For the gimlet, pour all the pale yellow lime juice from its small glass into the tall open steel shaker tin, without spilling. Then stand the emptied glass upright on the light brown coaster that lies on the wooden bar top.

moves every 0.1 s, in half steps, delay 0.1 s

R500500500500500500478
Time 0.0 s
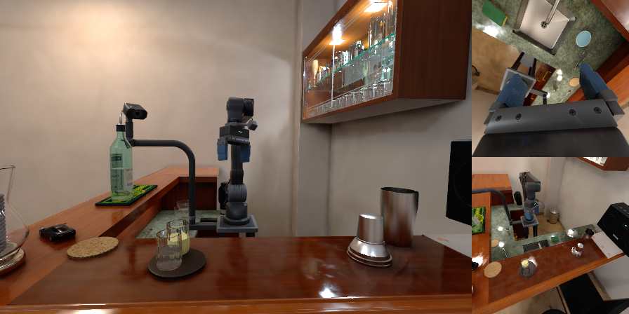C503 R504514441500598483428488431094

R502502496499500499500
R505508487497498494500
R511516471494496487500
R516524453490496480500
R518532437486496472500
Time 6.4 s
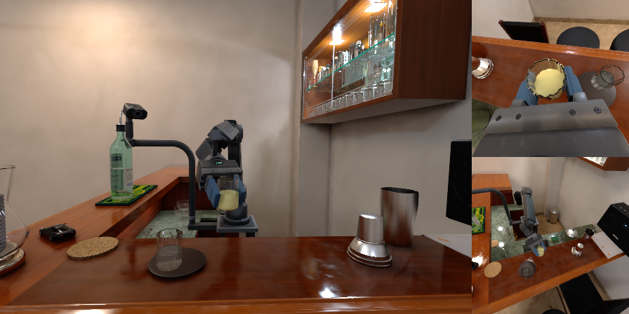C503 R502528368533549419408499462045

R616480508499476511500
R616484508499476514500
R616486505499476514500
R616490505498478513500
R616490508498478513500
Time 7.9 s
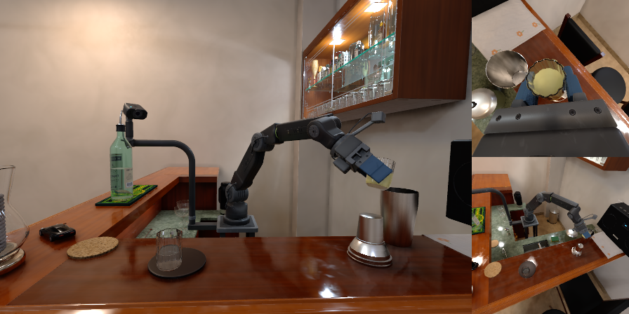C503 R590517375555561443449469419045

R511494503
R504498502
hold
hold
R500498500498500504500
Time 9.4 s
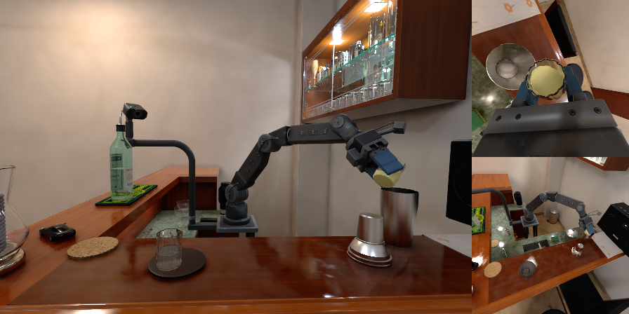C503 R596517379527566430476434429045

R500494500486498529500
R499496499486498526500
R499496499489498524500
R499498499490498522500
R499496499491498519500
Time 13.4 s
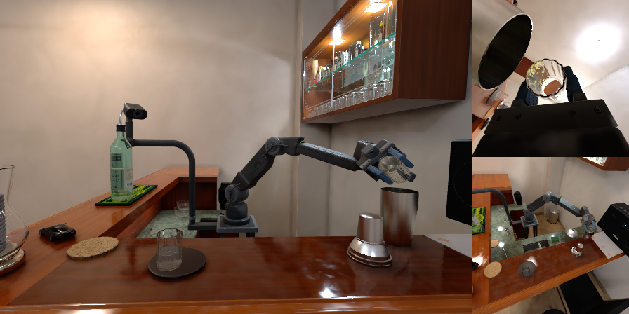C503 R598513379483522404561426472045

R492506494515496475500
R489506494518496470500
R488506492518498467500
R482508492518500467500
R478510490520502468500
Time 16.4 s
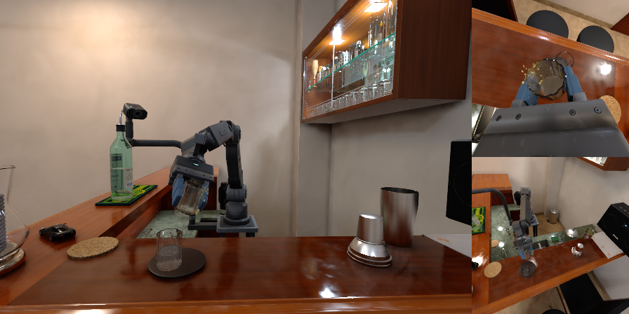C503 R477532369509561421410471467045

R398518507493530477500
R403518507493530477500
R409520507491530478500
R409520507490530480500
R406522507490528480500
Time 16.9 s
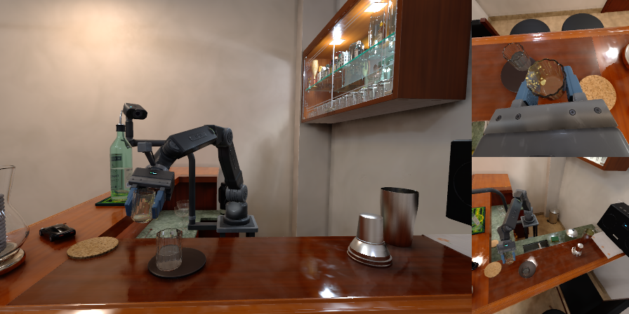C503 R451537371499553415401489494045

R400526510491524484500
R399532511493516490500
R412538510496508496500
R433542510
R462540505
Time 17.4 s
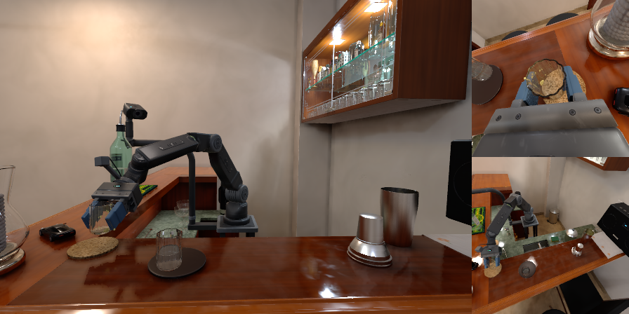C503 R427545373491548413401500510045

R483532502
R496522501
R499512501
R500504500
hold
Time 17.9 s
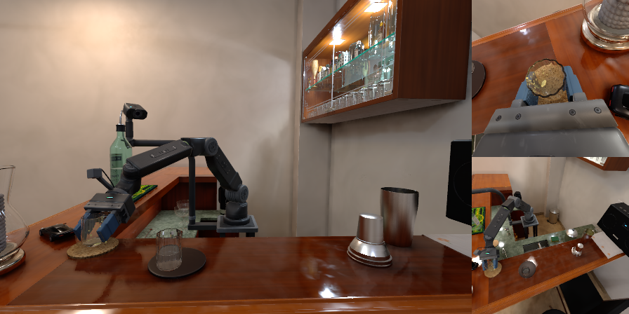C503 R423551374491548413401500510045

hold
R500500500500500500531
hold
hold
hold
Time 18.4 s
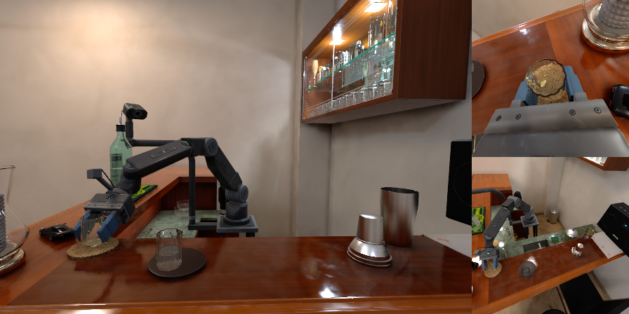C503 R423551374491548413401500510051

hold
hold
hold
hold
R501498501
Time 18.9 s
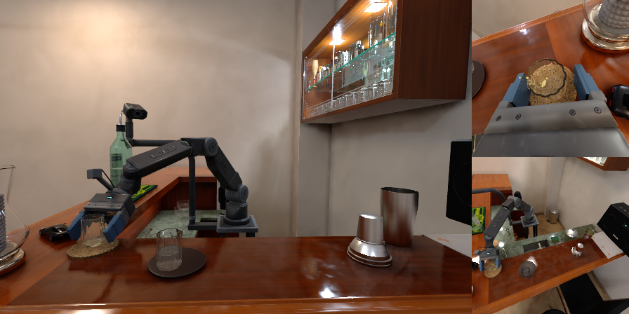C503 R423551374491548413401500510076

R501496507
R503490519
R504480534503500500500
R505474541510500499500
R505474541517500498500
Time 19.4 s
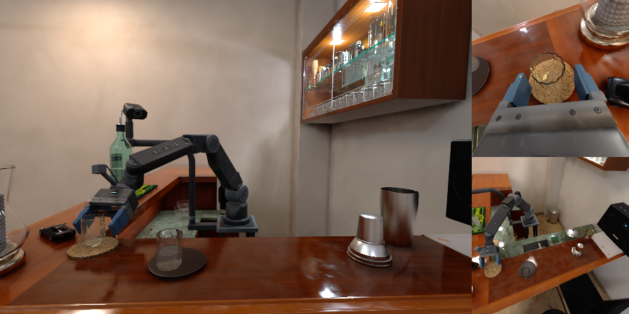C503 R424548379491550414401500510076

R505476538526500498518
R504476537530500497500
R503476536534502496500
R503478536534502496500
R503478530533500497500
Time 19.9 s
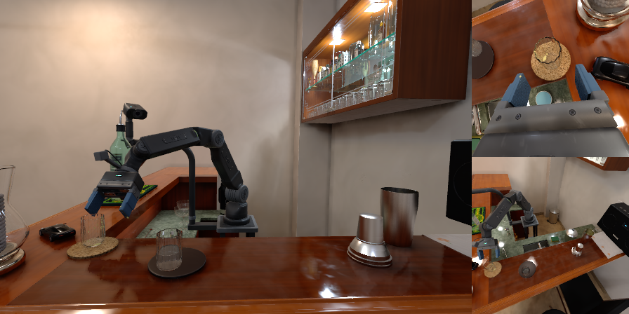C503 R425542389492570429401500511084

R502480523530500497500
R501484516526500498500
R501488510517500498500
R501492504510500499500
hold
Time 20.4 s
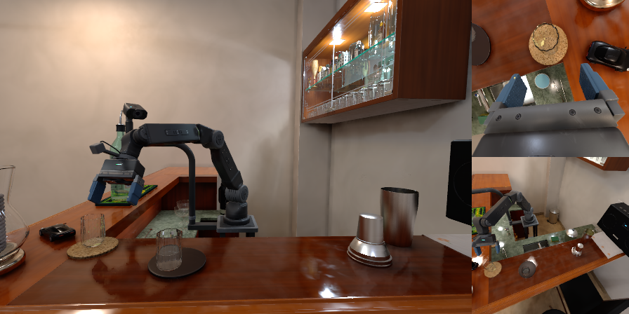C503 R425537394494584446401500511094

R500500500500500500500
hold
hold
hold
hold
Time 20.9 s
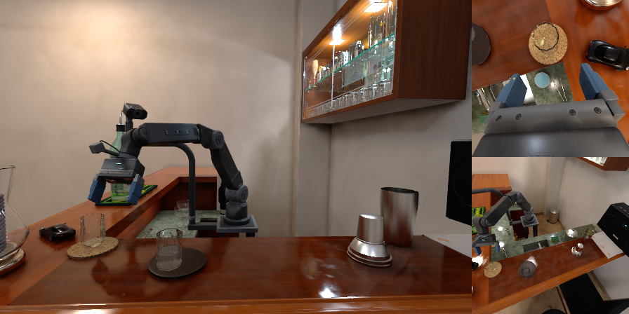C503 R425537394494584447401500511094

hold
hold
hold
hold
hold
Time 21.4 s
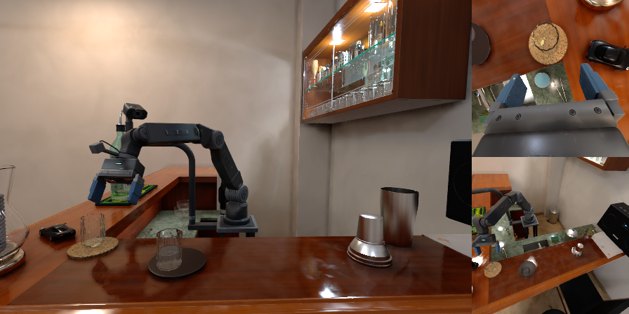C503 R425537394494584446401500511094

hold
hold
hold
hold
hold
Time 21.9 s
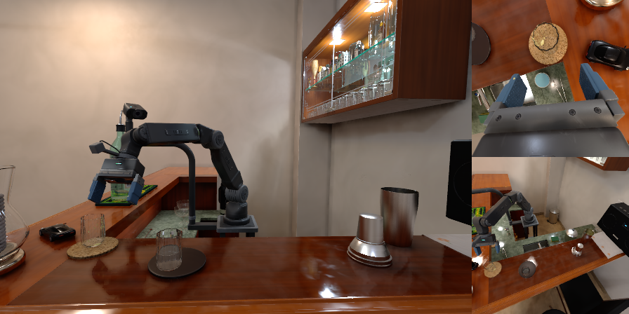C503 R425537394494584446401500511094

done
